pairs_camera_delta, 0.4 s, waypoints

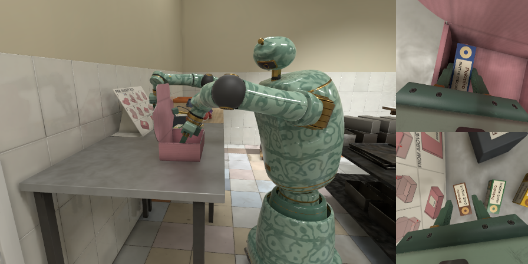R -226 -113 1309, -3 84 54, 99 -3 11, 46. L -74 63 916, -44 86 25, 9 -24 97, 41. Base. Camera 1131, 0 -97 -25

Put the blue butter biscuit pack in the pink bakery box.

R: position x=+0 y=+0 z=+0 | L: position x=+0 y=+6 z=+0 rotation rx=+0.0 ry=+0.0 rz=+0.1 grip=-6 | base forward=+0 left=+0 turn_left=+0.1
